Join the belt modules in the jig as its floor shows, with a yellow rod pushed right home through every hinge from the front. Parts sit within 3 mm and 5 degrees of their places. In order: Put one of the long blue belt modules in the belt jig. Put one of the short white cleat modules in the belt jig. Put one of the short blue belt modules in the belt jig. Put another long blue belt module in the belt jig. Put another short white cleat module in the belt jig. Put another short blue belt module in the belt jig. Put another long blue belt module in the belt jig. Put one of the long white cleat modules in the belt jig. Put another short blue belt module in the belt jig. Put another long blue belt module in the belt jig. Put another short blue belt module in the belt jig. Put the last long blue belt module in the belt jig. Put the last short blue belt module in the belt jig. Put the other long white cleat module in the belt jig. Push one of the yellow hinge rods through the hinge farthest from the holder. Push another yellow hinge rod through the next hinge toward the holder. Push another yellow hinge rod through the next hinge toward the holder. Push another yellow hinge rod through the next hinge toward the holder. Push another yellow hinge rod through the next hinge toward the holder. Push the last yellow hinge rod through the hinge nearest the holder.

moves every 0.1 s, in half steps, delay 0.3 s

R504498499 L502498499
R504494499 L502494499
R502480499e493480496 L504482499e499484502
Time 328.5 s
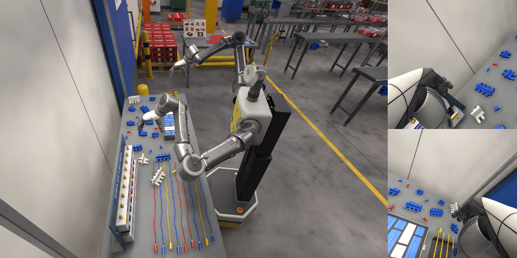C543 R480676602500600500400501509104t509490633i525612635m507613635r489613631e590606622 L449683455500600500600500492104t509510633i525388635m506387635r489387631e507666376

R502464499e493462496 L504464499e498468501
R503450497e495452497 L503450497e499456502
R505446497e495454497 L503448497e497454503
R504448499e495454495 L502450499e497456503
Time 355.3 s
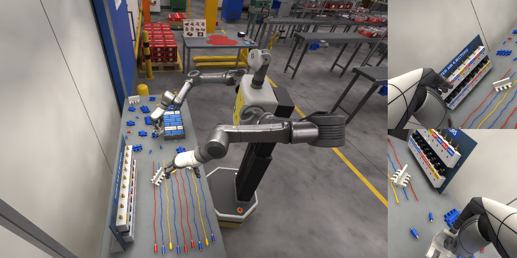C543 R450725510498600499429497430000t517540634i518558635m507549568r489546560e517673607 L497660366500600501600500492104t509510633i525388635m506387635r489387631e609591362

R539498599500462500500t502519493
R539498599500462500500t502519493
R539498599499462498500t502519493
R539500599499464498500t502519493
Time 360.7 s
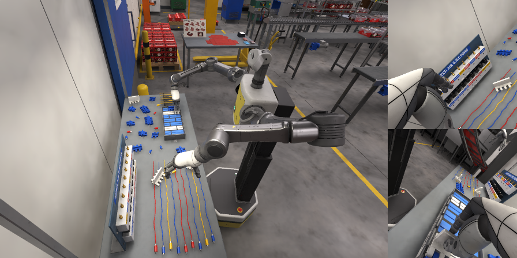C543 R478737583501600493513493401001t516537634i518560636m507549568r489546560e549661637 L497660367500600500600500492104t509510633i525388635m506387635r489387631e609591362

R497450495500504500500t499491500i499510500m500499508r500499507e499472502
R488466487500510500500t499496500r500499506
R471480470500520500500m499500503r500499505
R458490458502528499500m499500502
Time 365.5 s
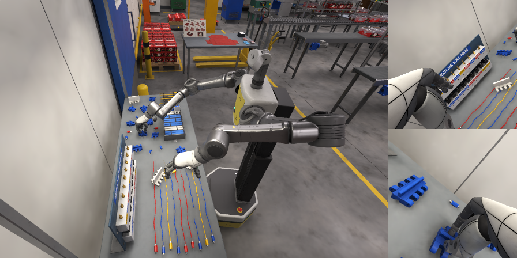C543 R414753522500600500403500476000t517538634i517561636m507547580r489543571e508684581 L497660366500600500600500492104t509510633i525388635m506387635r489387631e609591362

Rt501515495i502486494m500500497r500500497
Rt502521492i503482492m500500496r500500497
Rt502519493i503483493r500500497
R501496504t502519493i503482492m500500497r500500497
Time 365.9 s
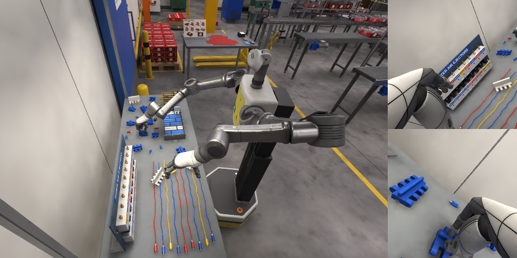C543 R414753522500600500403500476000t517538634i518558635m507547579r489543570e508684581 L497660366500600500600500492104t509510633i525388635m506387635r489387631e609591362

Rt502519493m500500497r500500497
Rt502519493m500500497r500500497
Rt502519493m500500497r500501497
Rt502519493m500500497r500501497
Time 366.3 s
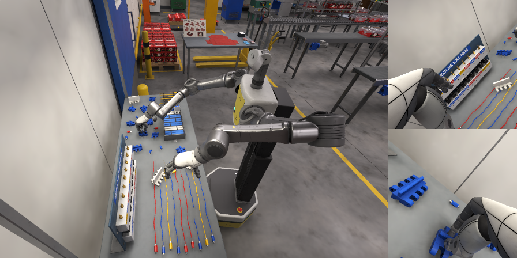C543 R414753522500600500403500476000t517540634i518558635m507547575r489543566e508684581 L497660366500600500600500492104t509510633i525388635m506387635r489387631e609591362

R504484501t502519493m500500497e497486503
R504458501t502519493m500500497r500501498
R509432502498494501500t502519493m500501497
R519414501498486501500t502519493r500501499
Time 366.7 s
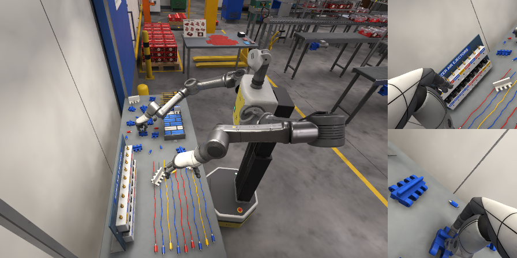C543 R414753522500600500403500476000t517540634i518558635m507547571r489544562e508683581 L497660366500600500600500492104t509510633i525388635m506387635r489387631e609591363

R531416500500478500500t502519493r499502499
R539436498501468502500t502519493
R545464498500464500500t502519493e506464538
R545484498500462500500t502519493e506470531
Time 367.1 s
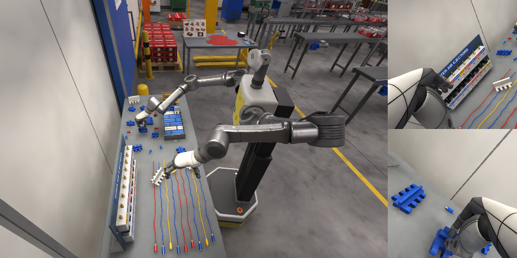C543 R416738522499600500405499469000t517540634i518558635m507548568r489546561e508674589 L497660366500600500600500492104t509510633i525388635m506387635r489387631e609591363

R545494498500462500500t502519493
R545498496498464499500t502519493
R545498496498464499500t502519493
R545498498500462500500t502519493
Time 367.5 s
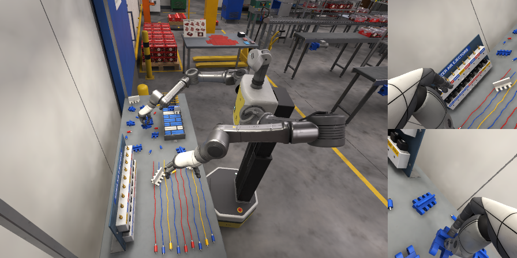C543 R425732521498600500416499446000t517540634i518558635m507548568r488547560e510668597 L497660366500600500600500492104t509510633i525388635m506387635r489387631e609591362

R545500498500462500500t502519493
R545498498498464499500t502519493
R545498496498464499500t502519493
R545498496500464500500t502519493
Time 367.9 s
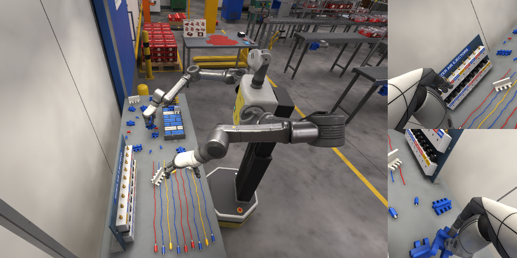C543 R434732520498600499434498425000t517540634i518558635m507548568r488547560e512664602 L497660366500600500600500492104t509510633i525388635m506387635r489387631e609591362

R547498496500462500500t502519493
R545498498499462498500t502519493
R545498498499464498500t502519493
R545500498500464500500t502519493
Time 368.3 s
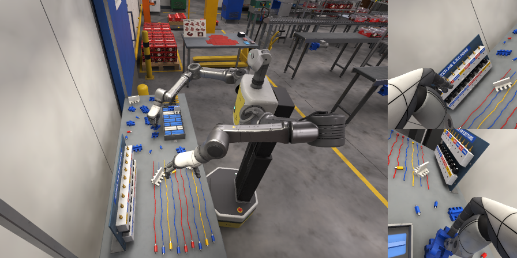C543 R443732519498600499456498410000t517540634i518558635m507548568r488547560e513662605 L497660366500600500600500492104t509510633i525388635m506387635r489387631e609591362

R545500496498462501500t502519493e500498500
R545500496499462498500t502519493e499504496
R545500496499464498500t502519493e499506496
R545506496499464498500t502519493
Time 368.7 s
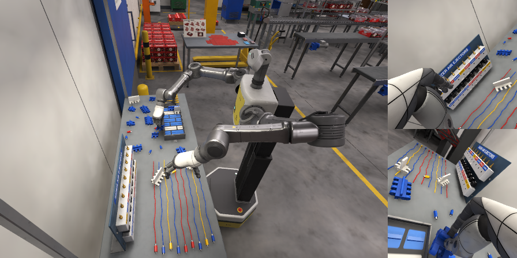C543 R452732518498600498482498402000t517540634i518558635m507548568r488547560e514661606 L497660366500600500600500492104t509510633i525388635m506387635r489387631e609591362

R537510498499468498500t502519493
R529520499499476498500t502519493
R519520501500486500500t502519493
Rt502519493i503483493
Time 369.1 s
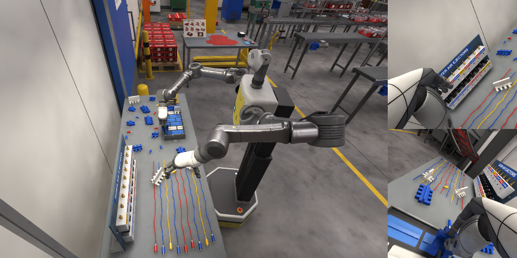C543 R461733517499600497508497400000t517540634i518558635m507548568r488547560e514663606 L497660366500600500600500492104t509510633i525388635m506387635r489387631e609591362

Rt502519493
R502498501t502519493
Rt502519493i503482492
R501500502502504499500t503518493
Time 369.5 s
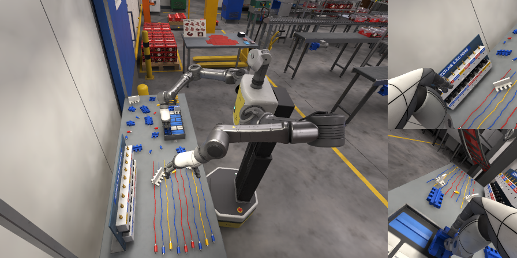C543 R464736517500600497517497402000t517540634i518558635m507548568r488547560e514665605 L497660366500600500600500492104t509510633i525388635m506387635r489387631e609591362

R501504502501510498500
R501504502502512499500
R502504501
R502504501
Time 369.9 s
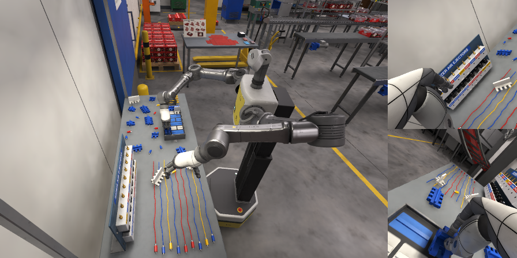C543 R464736517500600498515498401000t517540634i519558635m507548568r488547560e514665605 L497660366500600500600500492104t509510633i525388635m506387635r489387631e609591362

R502506501
R502510501
R502514501
R502516501
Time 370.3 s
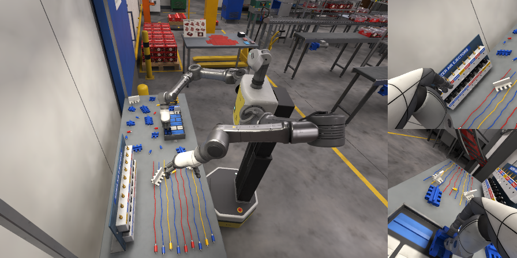C543 R464738517501600498511498401000t517540634i519558635m507548568r488547560e514666605 L497660366500600500600500492104t509510633i525388635m506387635r489387631e609591362

R502514501
R502510501
hold
hold
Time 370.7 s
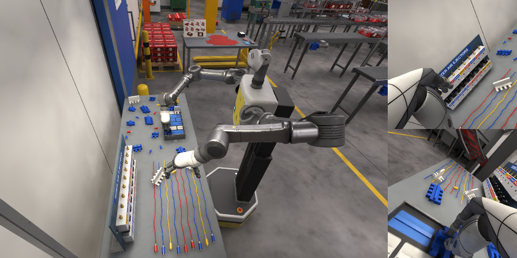C543 R464741517501600498511498401000t517540634i519558635m507548568r488547560e515668605 L497660366500600500600500492104t509510633i525388635m506387635r489387631e609591362

R502500501
hold
Rt502510497i500491497
R502498501t500499500i500499500
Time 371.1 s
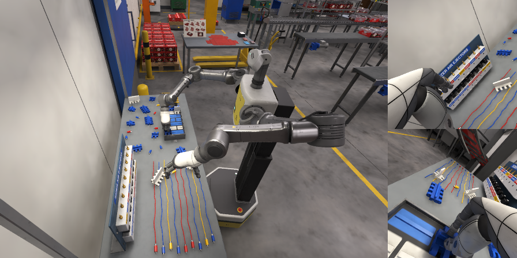C543 R464742517500600498511498401000t517540634i519558635m507548568r488547560e515668605 L497660366500600500600500492104t509510633i525388635m506387635r489387631e609591362

Ri500501500
hold
Rt500500499i500501500
Rt500499500
R502490501t499496500i500505500m500500501
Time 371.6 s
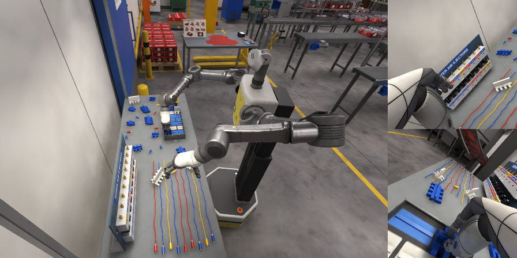C543 R464742517500600498511498401000t516538634i519560636m507548568r488547560e515668605 L497660366500600500600500492104t509510633i525388635m506387635r489387631e609591362

R502474501t499491500i499511499m500500502r500498505
R504464499500504500500t498490500i498512500m500499508r501497507e497474505
R508466492500508500500t499494500m500500506r501497507
R516476483500518500500m500500507r500499506
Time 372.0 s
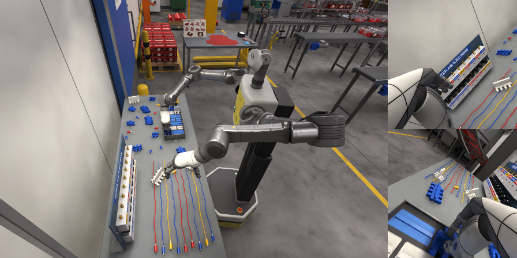C543 R464740517500600498511498401007t516533634i519565635m507548569r488546561e515667605 L497660366500600500600500492104t509510633i525388635m506387635r489387631e609591362

R526488472500528500500i499501500m500501503
R531492463500534500500m500500502r500500503
R534496458500536500500m500500502
R537498459498536501500
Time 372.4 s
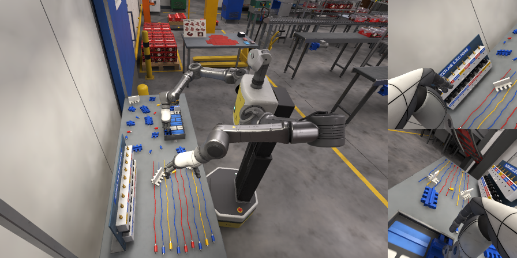C543 R467735513500600499498499400017t515527634i517573636m507548577r489544570e515662607 L497660366500600500600500492104t509510633i525388635m506387635r489387631e609591362

R537498459498538501500
R535498460500538500500m500499502
R532498458500538500500
R530500459498538501500e504558476
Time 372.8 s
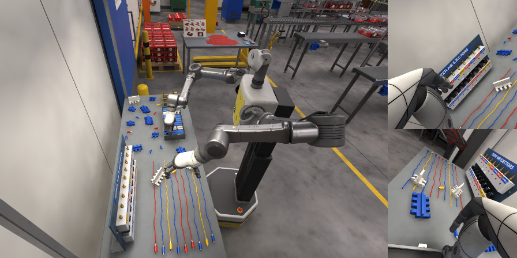C543 R474734504500600499471499404017t515527634i516574636m507548579r489543571e516667607 L497660366500600500600500492104t509510633i525388635m506387635r489387631e609591362

R533498460498538501500
R533498460500536500500
R533500460500536500500
R533498460500538500500
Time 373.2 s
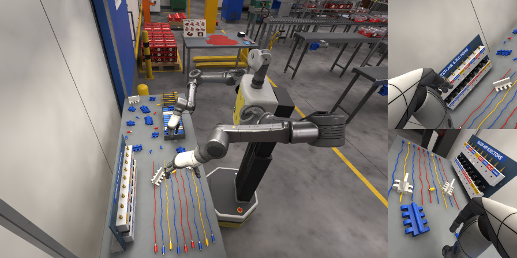C543 R480734495500600499446499416017t515527634i516574636m507547580r489543571e517679602 L497660366500600500600500492104t509510633i525388635m506387635r489387631e609591362

R533498460500538500500
R533500460502538499500
R533506460502536499500
R531518461500534500500
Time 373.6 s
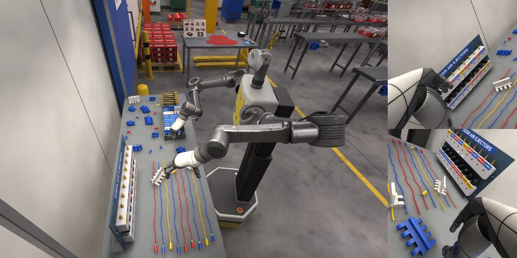C543 R486734486500600499425500434017t515527634i516574636m507547580r489543571e516691592 L497660366500600500600500492104t509510633i525388635m506387635r489387631e609591362

R526534466501530502500e508546438
R521546478501522502500e513538455
R512550491500512500500
R508538498
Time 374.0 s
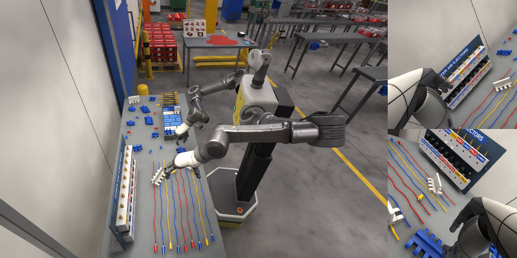C543 R492738477500600499410500456017t515527634i516574636m507547580r489543571e517701578 L497660366500600500600500492104t509510633i525388635m506387635r489387631e609591362

R504518501
hold
hold
hold
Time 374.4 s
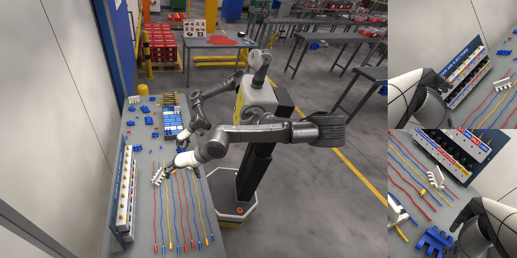C543 R494746476500600499408500461017t515527634i516574636m507547580r489543571e520706575 L497660366500600500600500492104t509510633i525388635m506387635r489387631e609591362

Re511516495
R501498502e538550486
Re560574476
Re570576467
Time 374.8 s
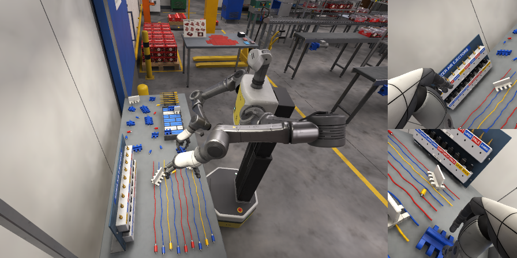C543 R494746476501600499408500460017t515527634i516574636m507547580r489543571e521707575 L497660366500600500600500492104t509510633i525388635m506387635r489387631e609591362

R502498501501500502500e572572460
Re573566456
Re570558452
R503500503
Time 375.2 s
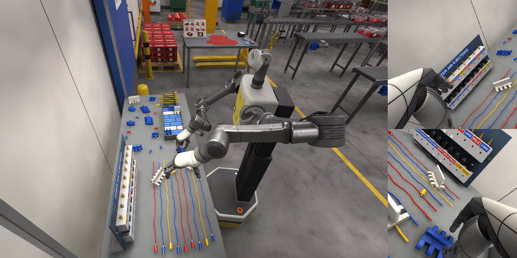C543 R494746476501600499408501460017t515527634i516574636m507547580r489543571e535723569 L498660366500600500600500492104t509510633i525388635m506387635r489387631e609591362

Re515512486
hold
hold
hold
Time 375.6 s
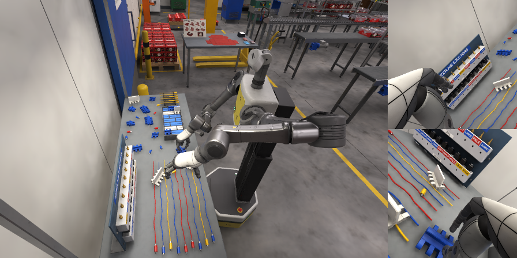C543 R494746476501600499408500460017t515527634i516574636m507547580r489543571e544730563 L498660366500600500600500492104t509510633i525388635m506387635r489387631e609591362

R502514501t500501501i500497500
R501528502t501504501i500495500
R501532502i500495500
R501528502502502501500t501506500i500494500
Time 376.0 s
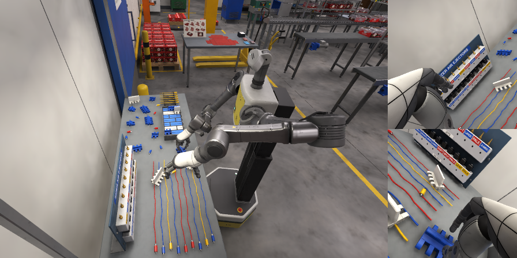C543 R494747476500600500408500460016t515527634i516573636m507547580r489543571e545731563 L497660366500600500600500492104t509510633i525388635m506387635r489387631e609591362

R502516501t501506500i500494500
R502506501500500500500t501505500i501494500
Rt501505500i501494500
Rt501505500i500499500
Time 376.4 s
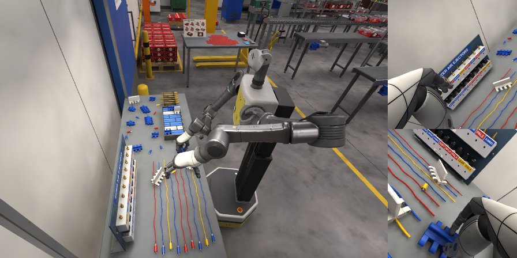C543 R493753476500600501408500461006t516534635i517566636m507547580r489543571e547732563 L497660366500600500600500492104t509510633i525388635m506387635r489387631e609591362

Rt501505500
Rt501504498i501494498
Rt501507497i502489497m500500498r500500498
Rt501507497i502489497m500500497r500500497
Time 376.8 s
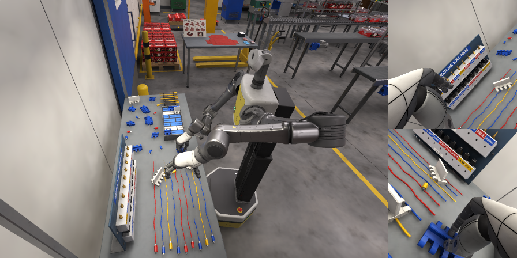C543 R493753476500600500408500461000t517539635i517563636m507547580r489543571e547732564 L498660366500600500600500492104t509510633i525388635m506387635r489387631e609591362

Rt501510497m500500496r500500497
Rt501511497i501490497m500500496r500500497
R502494501t501512496i501489496m500500497r500500497
R502472501t501513496i502488496m500500497r500500497
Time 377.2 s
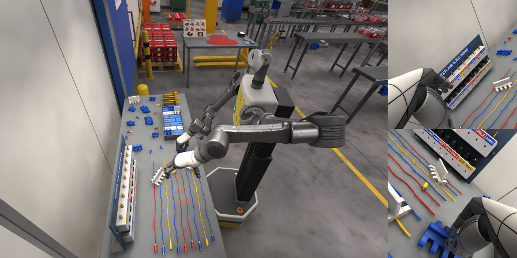C543 R493753476500600500408500461000t517540634i518559635m507547577r489544569e547732564 L497660366500600500600500492104t509510633i525388635m506387635r489387631e609591362

R501444504500498500500t501515495i502486495m500500497r500501497e470482498
R499418511500492500500t502515495m500500497e439456518
R497404521501484502500t502516494i503484493m500501497r500501498e432446531
R494418533500474500500t502517494i503483493r500501498e449454543
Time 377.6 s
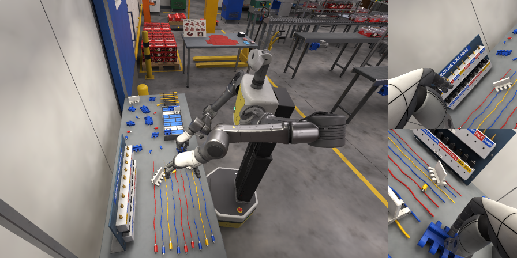C543 R493748476500600500408500460000t517540634i517559636m507547573r489544565e545731563 L497660366500600500600500492104t509510633i525388635m506387635r489387631e609591362

R492442541500466500500t502519493i503482492m500501498r500501498e467464554
R492466546500464500500t502520492i503481492m500500498r500501498e482468565
R492484546500464500500t502520492m500500498e492470570
R492494546498462501500t502520492r500501499
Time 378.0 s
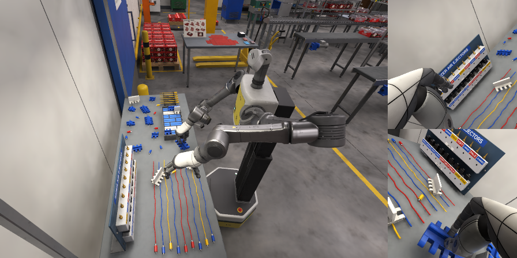C543 R492732482499600500417500445000t517540634i517559635m507548570r489545562e534721572 L497661366500600500600500492104t509510633i525388635m506387635r489387631e609591362

R492498546498462501500t502519493
R492498546498464501500t502519493
R492498546500464500500t502519493
R492498546500464500500t502519493
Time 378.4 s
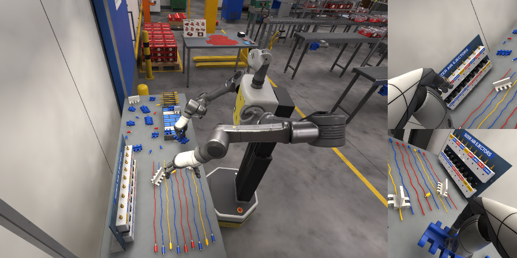C543 R490730491499600500435499424000t517541634i517559635m507548568r489547561e533715588 L497660366500600500600500492104t509510633i525388635m506387635r489387631e609591362

R492500546500464500500t502519493
R492498546498462499500t502519493
R492498546498462499500t502519493
R492498546500464500500t502519493
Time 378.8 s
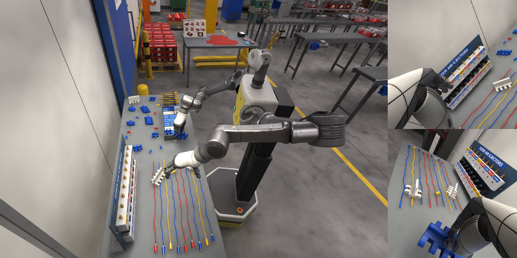C543 R488730500499600499458499409000t517541634i518559635m507548568r489547561e533706600 L497660366500600500600500492104t509510633i525388635m506387635r489387631e609591362

R492498546500464500500t502519493
R491498544500464500500t502519493
R491500544500464500500t502519493
R491506542499466498500t502519493
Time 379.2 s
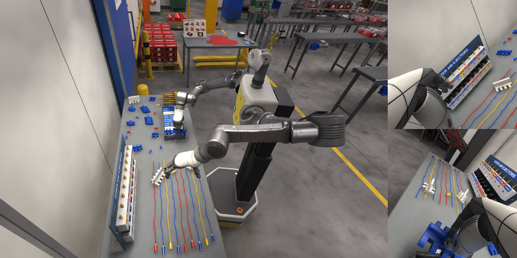C543 R486730510499600498485498401000t517541634i518559635m507548568r489547561e532696609 L497660366500600500600500492104t509510633i525388635m506387635r489387631e609591362

R492514539499468498500t502519493
R497524526500478500500t502519493
R499530513500490500500t502519493
R503522505t502519493
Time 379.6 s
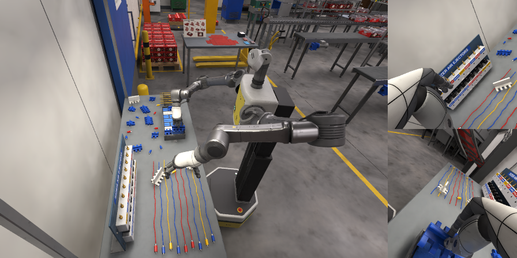C543 R484732518500600497510497401000t517541634i518559635m507548568r489547561e531690613 L497660366500600500600500492104t509510633i525388635m506387635r489387631e609591362

hold
hold
hold
R496500501499500498500
